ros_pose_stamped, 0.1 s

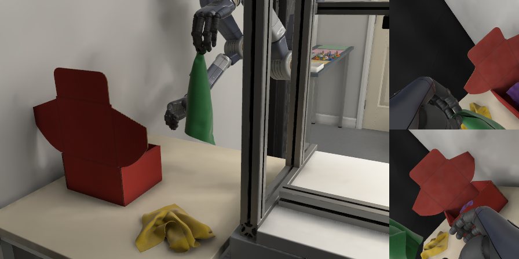R 431 -94 156, 66 74 -13, 75 -67 0, 41, tips 15 19 124, 21 75 126, 4 75 126, -13 75 122, -28 78 109. L 518 29 397, 25 -4 -97, -95 17 -26, 0, tips 15 -41 123, 21 -56 125, 4 -56 125, -13 -52 122, -27 -54 110. Base. Camera 1452 559 549, -81 -49 -34, -51 86 -3
right_pose: {position: {x: 0.4307, y: -0.0940, z: 0.1562}, orientation: {x: -0.686, y: -0.307, z: -0.602, w: 0.271}}
right_gripper: {position: 0.0407}
right_thumb: {thumb_x: 0.0152, thumb_y: 0.0191, thumb_z: 0.1245}
right_index: {index_x: 0.0211, index_y: 0.0748, index_z: 0.1256}
right_middle: {middle_x: 0.0039, middle_y: 0.0748, middle_z: 0.1255}
right_ring: {ring_x: -0.0128, ring_y: 0.0752, ring_z: 0.1216}
right_little: {little_x: -0.0277, little_y: 0.0776, little_z: 0.1087}
left_pose: {position: {x: 0.5179, y: 0.0286, z: 0.3972}, orientation: {x: -0.638, y: 0.759, z: -0.098, w: 0.084}}
left_gripper: {position: 0.0001}
left_thumb: {thumb_x: 0.0150, thumb_y: -0.0411, thumb_z: 0.1226}
left_index: {index_x: 0.0213, index_y: -0.0561, index_z: 0.1247}
left_middle: {middle_x: 0.0043, middle_y: -0.0563, middle_z: 0.1248}
left_ring: {ring_x: -0.0126, ring_y: -0.0524, ring_z: 0.1218}
left_little: {little_x: -0.0272, little_y: -0.0542, little_z: 0.1096}
base: {forward: 0.0000, left: 0.0000, turn_left: 0.000}

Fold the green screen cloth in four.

right_pose: {position: {x: 0.4317, y: -0.0929, z: 0.1538}, orientation: {x: -0.685, y: -0.304, z: -0.603, w: 0.274}}
right_gripper: {position: 0.0404}
right_thumb: {thumb_x: 0.0151, thumb_y: 0.0194, thumb_z: 0.1245}
right_index: {index_x: 0.0212, index_y: 0.0751, index_z: 0.1256}
right_middle: {middle_x: 0.0039, middle_y: 0.0747, middle_z: 0.1256}
right_ring: {ring_x: -0.0128, ring_y: 0.0759, ring_z: 0.1216}
right_little: {little_x: -0.0276, little_y: 0.0779, little_z: 0.1087}
left_pose: {position: {x: 0.5182, y: 0.0299, z: 0.3976}, orientation: {x: -0.664, y: 0.736, z: -0.095, w: 0.087}}
left_gripper: {position: 0.0000}
left_thumb: {thumb_x: 0.0159, thumb_y: -0.0432, thumb_z: 0.1219}
left_index: {index_x: 0.0210, index_y: -0.0546, index_z: 0.1239}
left_middle: {middle_x: 0.0043, middle_y: -0.0570, middle_z: 0.1247}
left_ring: {ring_x: -0.0126, ring_y: -0.0532, ring_z: 0.1218}
left_little: {little_x: -0.0271, little_y: -0.0542, little_z: 0.1096}
base: {forward: -0.0002, left: 0.0000, turn_left: 0.000}
